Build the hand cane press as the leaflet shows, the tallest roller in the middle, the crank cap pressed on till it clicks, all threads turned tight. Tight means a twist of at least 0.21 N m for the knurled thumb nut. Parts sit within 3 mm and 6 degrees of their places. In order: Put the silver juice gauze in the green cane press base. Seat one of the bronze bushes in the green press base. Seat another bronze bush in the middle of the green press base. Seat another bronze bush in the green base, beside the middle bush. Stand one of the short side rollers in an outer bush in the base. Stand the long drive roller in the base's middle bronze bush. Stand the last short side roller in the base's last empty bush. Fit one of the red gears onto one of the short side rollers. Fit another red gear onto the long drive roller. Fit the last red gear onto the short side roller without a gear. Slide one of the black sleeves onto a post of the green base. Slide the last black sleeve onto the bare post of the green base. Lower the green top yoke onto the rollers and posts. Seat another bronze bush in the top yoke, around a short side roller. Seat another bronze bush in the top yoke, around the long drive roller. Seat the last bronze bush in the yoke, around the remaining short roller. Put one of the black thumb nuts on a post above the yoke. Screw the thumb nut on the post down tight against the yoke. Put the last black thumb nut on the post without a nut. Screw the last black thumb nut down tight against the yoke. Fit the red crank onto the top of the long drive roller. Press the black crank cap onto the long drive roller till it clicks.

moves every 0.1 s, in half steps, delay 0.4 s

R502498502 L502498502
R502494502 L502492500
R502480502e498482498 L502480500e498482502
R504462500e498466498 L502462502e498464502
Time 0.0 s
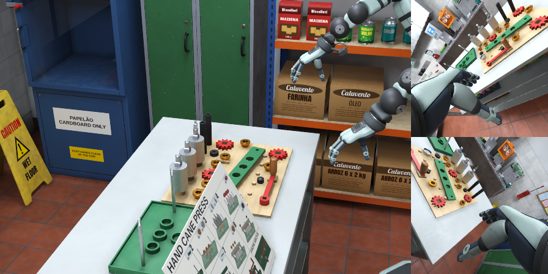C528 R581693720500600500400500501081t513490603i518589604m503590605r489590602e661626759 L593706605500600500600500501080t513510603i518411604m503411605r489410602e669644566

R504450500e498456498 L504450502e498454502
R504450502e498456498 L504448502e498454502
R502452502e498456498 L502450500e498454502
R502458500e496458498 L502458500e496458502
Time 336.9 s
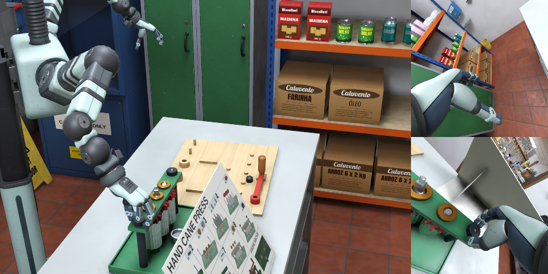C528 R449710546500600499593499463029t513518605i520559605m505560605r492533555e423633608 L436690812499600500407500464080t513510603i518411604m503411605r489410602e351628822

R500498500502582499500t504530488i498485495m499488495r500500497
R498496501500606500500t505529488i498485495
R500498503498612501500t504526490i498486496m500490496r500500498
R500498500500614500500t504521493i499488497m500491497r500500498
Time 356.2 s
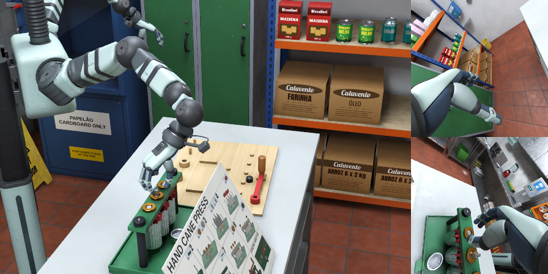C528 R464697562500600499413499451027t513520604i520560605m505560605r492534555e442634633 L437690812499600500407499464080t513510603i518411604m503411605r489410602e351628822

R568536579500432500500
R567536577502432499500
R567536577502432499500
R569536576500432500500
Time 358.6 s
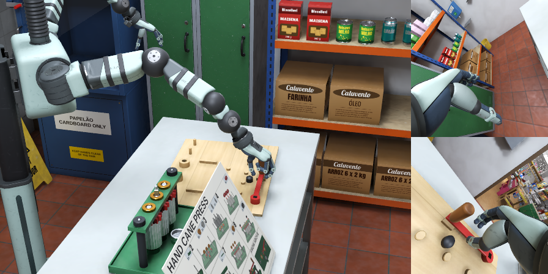C528 R533737639500600499597500475029t513518604i520560606m505560605r492534556e454655671 L436690812500600500407500464080t513510603i518411604m503411605r489410602e350628822

hold
hold
R497502500
R497516502502498499500
R495532506503496498500
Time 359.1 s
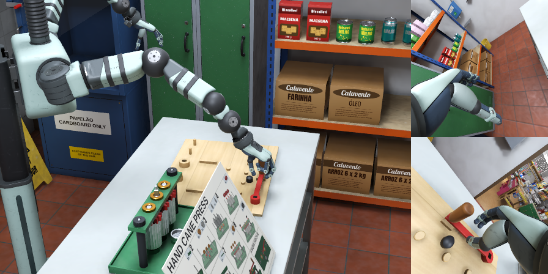C528 R534737639500600499597500474029t513518604i520560606m505560605r492534556e454655671 L436690812499600500407500464080t513510603i518411604m503411605r489410602e350628822

R495536504e504532499
R497528500e503530500
R497516500
R497504500
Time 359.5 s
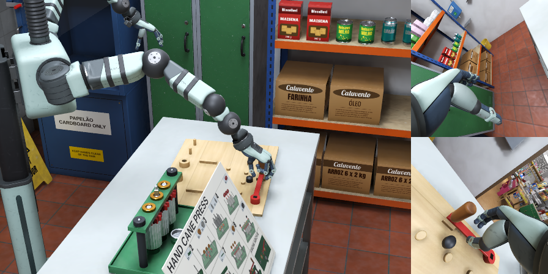C528 R533740640500600500597500475029t513518604i520560606m505560605r492534556e454656671 L436690812499600500407500464080t513510603i518411604m503411605r489410602e350628822

hold
Rt500501501i500497500m500498500
Rt500504501i500494500m500495500
Rt500504500
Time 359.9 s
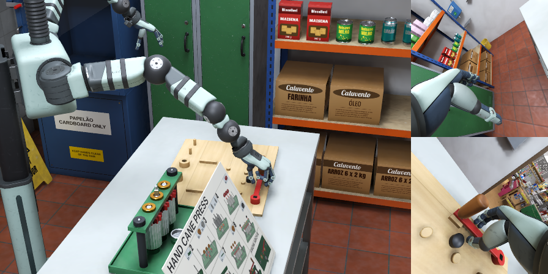C528 R533745640500600500597500476029t513518604i520560606m505560605r492534556e455661671 L437690812499600500407499464080t513510603i518411604m503411605r489410602e350628822

Rt500506500i500494500m500495500
Rt500506500i500494500m500495500
Ri500494500m500495500
Rt500505500i500493500m500495500
Rt500500499i500498499m500495500
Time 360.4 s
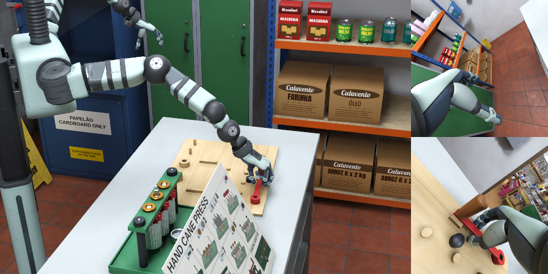C528 R533745640500600500597500476022t513521605i520556606m505556605r492534556e455661671 L436690812499600500407500464080t513510603i518411604m503411605r489410602e350628822

Rt500505498i500496498m500499499
Rt500510497i499495498m500498498r500500498
Rt501515496i499494498m499497498
Rm499496498r500500497
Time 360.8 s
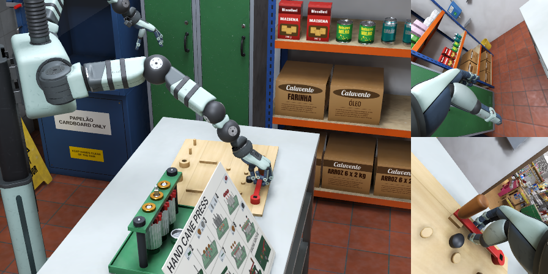C528 R533745640501600500597500476013t513525605i520551606m505551606r492534556e455661671 L436690812499600500407500464080t513510603i518411604m503411605r489410602e350628822

hold
Ri498493498m500495498r500500498
Rr500500498
Rr500500498
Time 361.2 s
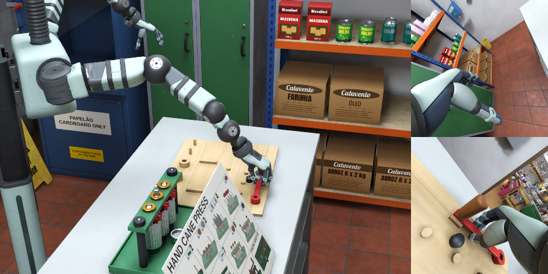C528 R533745640500600500597500476012t513526604i520550606m505551605r492534554e455661671 L437690812499600500407499464080t513510603i518411604m503411605r489410602e350628822

hold
R496494498r500500498
R488468494
R476442488500498500500
R450434475500496500500r500501498
R427438461500494500500
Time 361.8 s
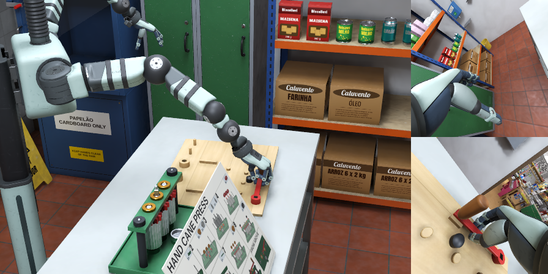C528 R533745640500600500597500476012t512526604i520550606m505551605r492534551e455661671 L437690812499600500407500464080t513510603i518411604m503411605r489410602e350628822

R416442453500494500500
R415444452500494500500
R415446452500494500500t502512497r500501499e484452495
R416446453501494502500
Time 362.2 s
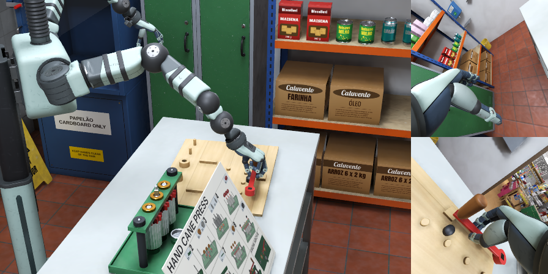C528 R526735636500600500597500478011t512526604i520550606m505551605r492535549e453652673 L437690812499600500407499464080t513510603i518411604m503411605r489410602e350628822

R416446453501494502500
R415446455501494502500
R413446453500494500500
R416446453500494500500
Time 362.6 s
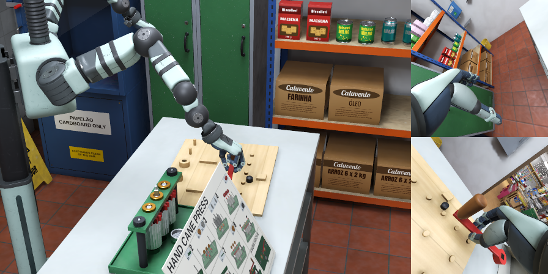C528 R508723626501600500598499482012t512526605i520550606m505551605r492535547e449639673 L436690812499600500407499464080t513510603i518411604m503411605r489410602e350628822

R416446453500494500500e475458461
R416446453501494502500e471460459
R416446453501494502500e466460456
R416446453500494500500e461456452
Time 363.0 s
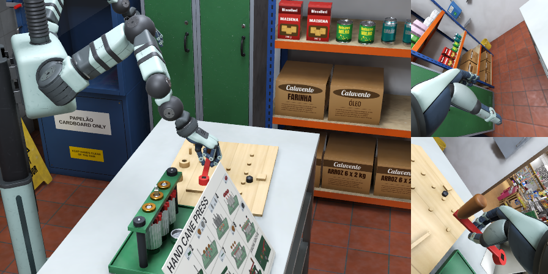C528 R491712616501600500599499486012t513526605i520550606m505551605r492536547e445628667 L436690812499600500407499464080t513510603i518411604m503411605r489410602e350628822

R416448453500494500500e445448449
R421460457e445456449
R445498472501498502500
R473532485
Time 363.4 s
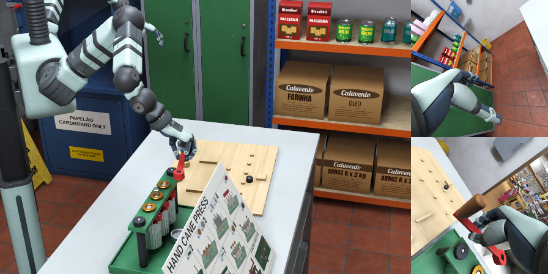C528 R473700606501600500600499490012t513526605i520550606m505551605r492536547e438619658 L437690812499600500407499464080t513510603i518411604m503411605r489410602e351628822

R494532495500498500500
hold
R498498501500500500500
hold
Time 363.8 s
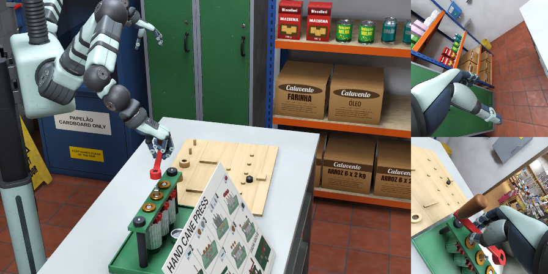C528 R459696599501600501600499493012t513526605i520550606m505551605r492536547e429611647 L436690812500600500407500464080t513510603i518411604m503411605r489410602e351628822

hold
R496498501503500500500
R496502501507500500500
hold
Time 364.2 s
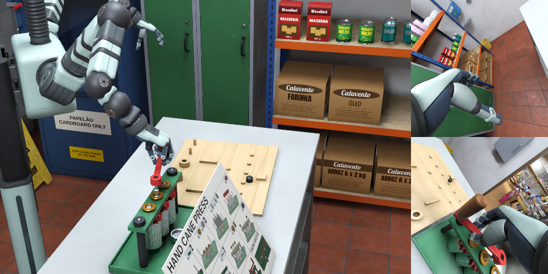C528 R460700598501600501600499494012t513526605i520550606m505551605r492536547e430613644 L437690812499600500407499464080t513510603i518411604m503411605r489410602e351628822

R498502501
R497504502
R497508502
R497510500
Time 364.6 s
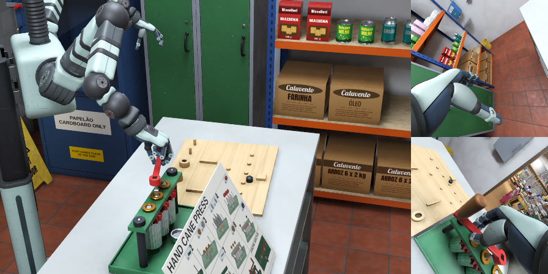C528 R459700599501600504600500493012t513526605i520550606m505551605r492536547e429613643 L437690812499600500407499464080t513510603i518411604m503411605r489410602e351628822

R497512500
R497508500
R497506500
R497502502
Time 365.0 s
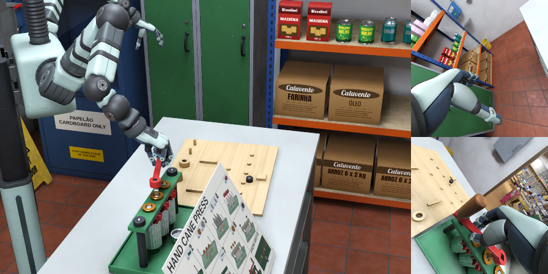C528 R459702599501600504600500494012t513526605i520550606m505551605r492536547e429613642 L436690812499600500407499464080t513510603i518411604m503411605r489410602e351628822

R497502502
R497502500
R498502497
R498502497
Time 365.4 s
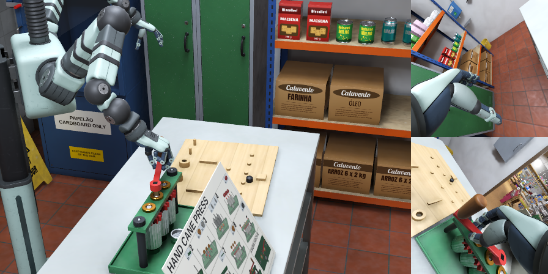C528 R459704599501600504600500494012t513526605i520550606m505551605r492536547e430614641 L437690812499600500407500464080t513510603i518411604m503411605r489410602e351628822

R497504500
hold
hold
hold
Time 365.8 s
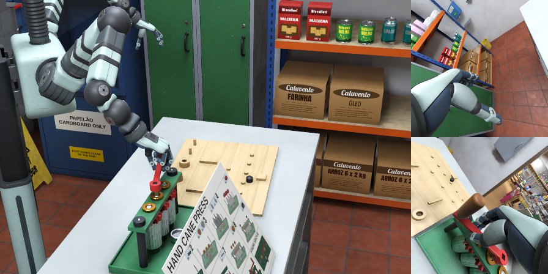C528 R459705599501600504600500493012t513526605i520550606m505551605r492536547e430615641 L437690812499600500407500464080t513510603i518411604m503411605r489410602e351628822

hold
hold
hold
R497496502
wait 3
R497488500
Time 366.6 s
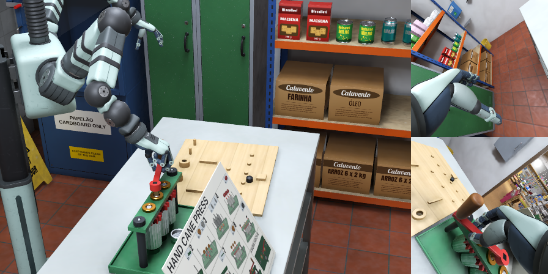C528 R459705599501600504600500493012t513526605i520550606m505551605r492536547e431615640 L437690812499600500407500464080t513510603i518411604m503411605r489410602e351628822

R497478500
R497480500
hold
hold
hold
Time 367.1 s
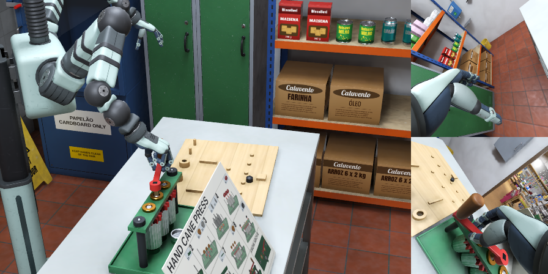C528 R459705599501600504600500494012t513526605i520550606m505551605r492536547e430615641 L437690812499600500407499464080t513510603i518411604m503411605r489410602e351628822

hold
R500498500
R500498500502500499500
R500498500
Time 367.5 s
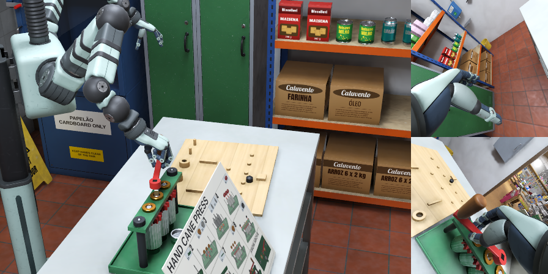C528 R459702599501600504600499494012t513526605i520550606m505551605r492536547e430613642 L436690812499600500407500464080t513510603i518411604m503411605r489410602e351628822

hold
R498502501
R498506501
R497506500
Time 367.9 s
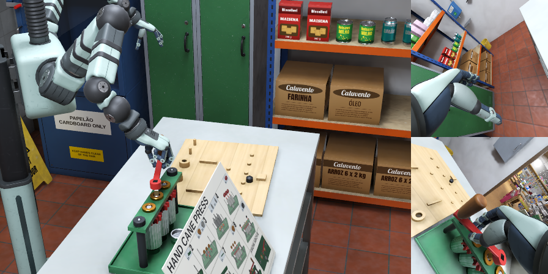C528 R459702599501600504600499494012t513526605i520550606m505551605r492536547e430614642 L437690812499600500407499464080t513510603i518411604m503411605r489410602e351628822

R496504501
R497502502
R497502502
R497502500
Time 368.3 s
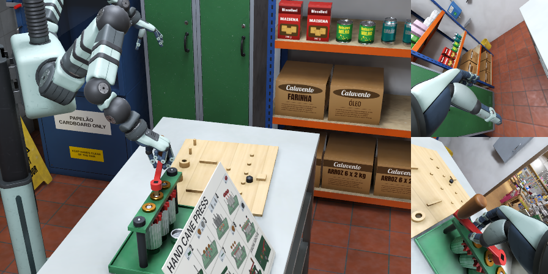C528 R460703599501600505600499494012t513526605i520550606m505551605r492536547e430614641 L437690812499600500407500464080t513510603i518411604m503411605r489410602e351628822

R498502497
R498504497t500512496i499492497m500496498
R497504500
hold
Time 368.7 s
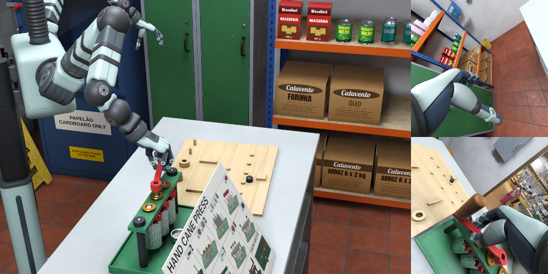C528 R460704599501600505600499494012t513526605i520550606m505551605r492536547e430614641 L437690812499600500407500464080t513510603i518411604m503411605r489410602e351628822

hold
hold
R498500501
R498502501
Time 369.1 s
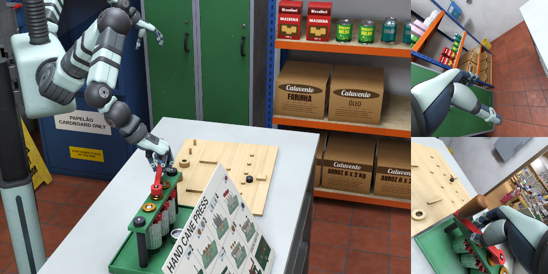C528 R459706599501600505600499493011t512526605i520550606m505551605r492536547e431615640 L437690812499600500407500464080t513510603i518411604m503411605r489410602e351628822

R498504501
R497504500
R497504500
R497504500
R498506501
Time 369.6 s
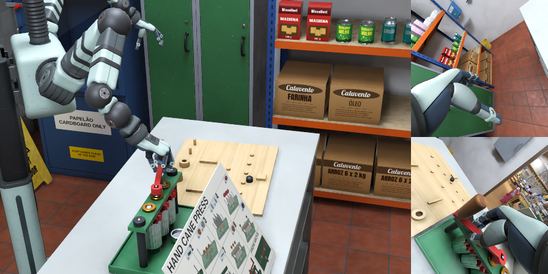C528 R460706599501600505600499493011t512526605i520550606m505550605r492536547e431615640 L437690812499600500407500464080t513510603i518411604m503411605r489410602e351628822

R498504501t502512497
R497502500
hold
hold
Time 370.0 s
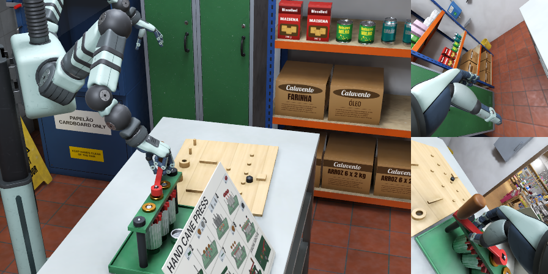C528 R460708599501600505600499493011t512526605i520550606m505550605r492536547e431616639 L437690812499600500407500464080t513510603i518411604m503411605r489410602e351628822

hold
Rt501506499i500496499m500498500
Rt500500499i500499500m500499500
Rt500499500i500501500m500501500
hold
Rt500499500i500501500m500502500
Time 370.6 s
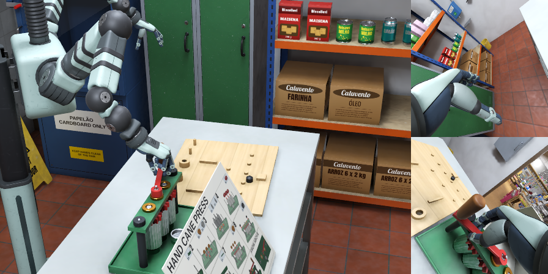C528 R460709599501600505600499494012t513526605i520550606m505550605r492536547e431617638 L437690812499600500407499464080t513510603i518411604m503411605r489410602e351628822

Ri500502500m500502500
Rt500496500i500505500m500505500
Ri500507500m500506500r500499504
Rm500504500
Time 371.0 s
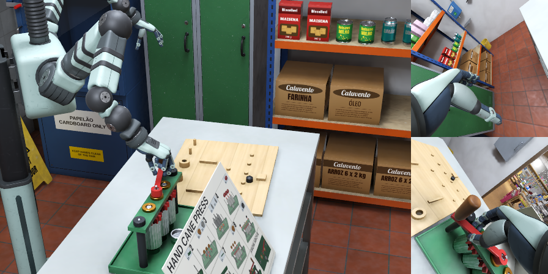C528 R460709599501600505600499494015t513524605i520551606m506551605r492536547e431617638 L437690812499600500407500464080t513510603i518411604m503411605r489410602e351628822

Ri500503499m500502500r500499504
Rt500500499r500499505
hold
R498484501r500499504
R503454500
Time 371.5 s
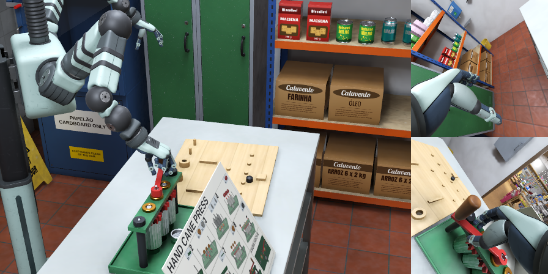C528 R460709599501600505600499494024t512520605i520557606m506557605r492535550e431617638 L437690812499600500407500464080t513510603i518411604m503411605r489410602e351628822

R525452503500504500500t500496500i500504500m500504500
R560478506499512498500t500495500i500505500m500505500
R588510513498516501500m500505500e541528547
R599528520498518501500
